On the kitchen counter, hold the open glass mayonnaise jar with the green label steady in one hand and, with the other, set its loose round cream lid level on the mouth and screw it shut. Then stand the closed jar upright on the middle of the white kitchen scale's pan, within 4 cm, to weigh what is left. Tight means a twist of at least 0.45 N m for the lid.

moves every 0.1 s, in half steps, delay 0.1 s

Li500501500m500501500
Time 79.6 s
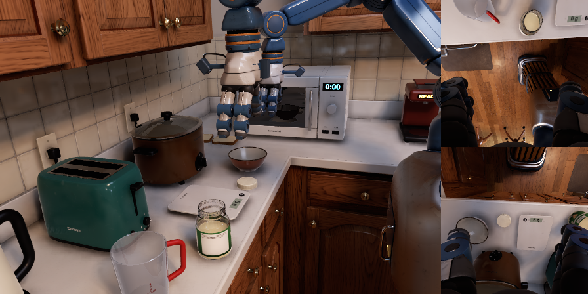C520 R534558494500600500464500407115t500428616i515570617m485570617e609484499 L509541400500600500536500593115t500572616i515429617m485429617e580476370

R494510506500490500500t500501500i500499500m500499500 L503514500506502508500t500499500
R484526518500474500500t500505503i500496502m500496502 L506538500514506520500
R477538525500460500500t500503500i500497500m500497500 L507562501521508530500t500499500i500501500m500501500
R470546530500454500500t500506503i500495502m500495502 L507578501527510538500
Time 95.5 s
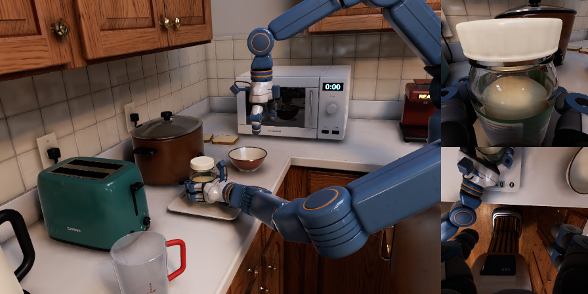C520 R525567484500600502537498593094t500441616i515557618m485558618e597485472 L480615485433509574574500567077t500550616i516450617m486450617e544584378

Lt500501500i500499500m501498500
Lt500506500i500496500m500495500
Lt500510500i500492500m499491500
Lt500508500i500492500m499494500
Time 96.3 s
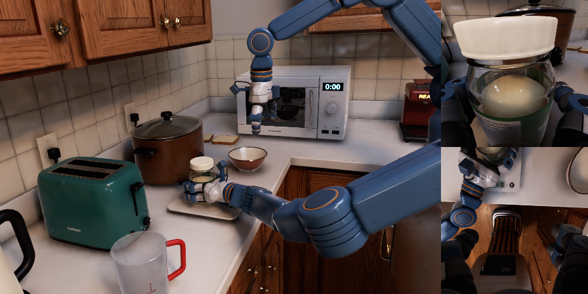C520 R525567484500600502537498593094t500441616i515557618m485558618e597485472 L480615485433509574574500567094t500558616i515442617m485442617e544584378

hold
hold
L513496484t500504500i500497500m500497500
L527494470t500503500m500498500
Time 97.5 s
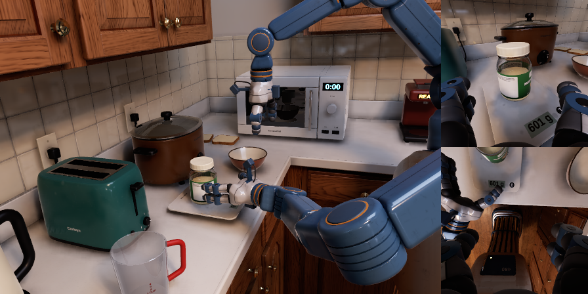C520 R525567484500600502537498593094t500441616i515557618m485558618e597485472 L500605463433509573574500568114t500569616i515433617m485432617e548575350

L513482487
hold
hold
hold
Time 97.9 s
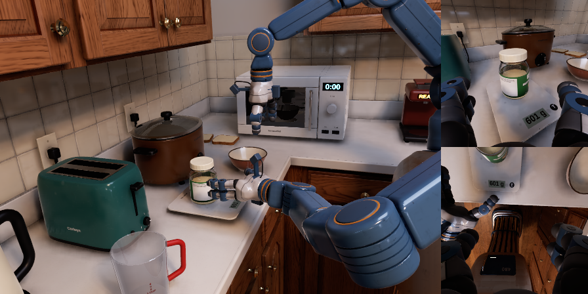C520 R525567484500600502537498593094t500441616i515557618m485558618e597485472 L502602461433509574574500567114t500569616i515432617m485432617e548574348

hold
hold
hold
hold
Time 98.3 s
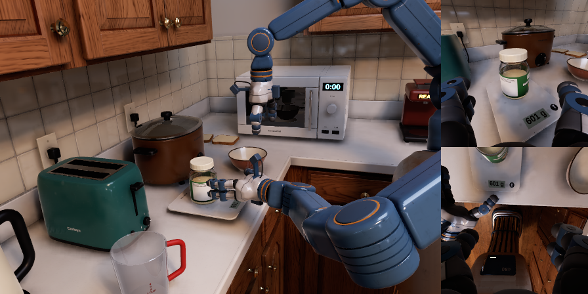C520 R525567484500600503537498593094t500441616i515557618m485558618e597485472 L502602461433509574574500567114t500569616i515432617m485432617e548574348

hold
hold
hold
hold
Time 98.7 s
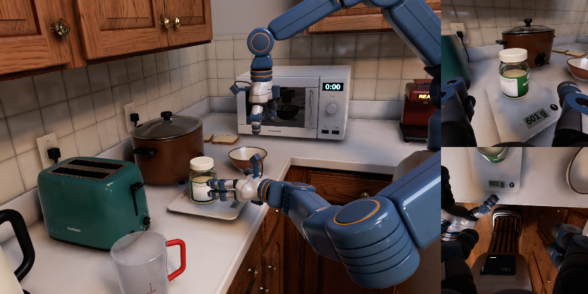C520 R525567484500600502537498593094t500441616i515557618m485558618e597485472 L502602461433509574574500567114t500569616i515432617m485432617e548574348

done
